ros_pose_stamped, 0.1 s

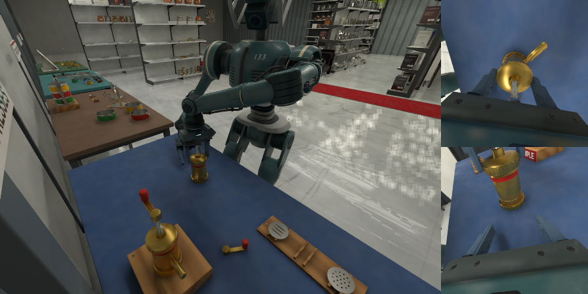R 383 -84 28, 41 78 -47, 89 -46 0, 84. L 430 8 110, 0 1 -100, 95 -30 0, 70. Base. Camera 849 497 545, -64 -57 -52, -66 75 -1
right_pose: {position: {x: 0.3833, y: -0.0837, z: 0.0278}, orientation: {x: -0.733, y: -0.445, z: -0.440, w: 0.266}}
right_gripper: {position: 0.0845}
left_pose: {position: {x: 0.4305, y: 0.0079, z: 0.1098}, orientation: {x: -0.806, y: -0.592, z: -0.005, w: 0.005}}
left_gripper: {position: 0.0702}
base: {forward: 0.0000, left: 0.0000, turn_left: 0.000}

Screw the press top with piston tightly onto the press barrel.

left_pose: {position: {x: 0.4304, y: 0.0079, z: 0.1088}, orientation: {x: -0.813, y: -0.583, z: -0.005, w: 0.005}}
left_gripper: {position: 0.0607}
base: {forward: -0.0002, left: 0.0000, turn_left: 0.000}
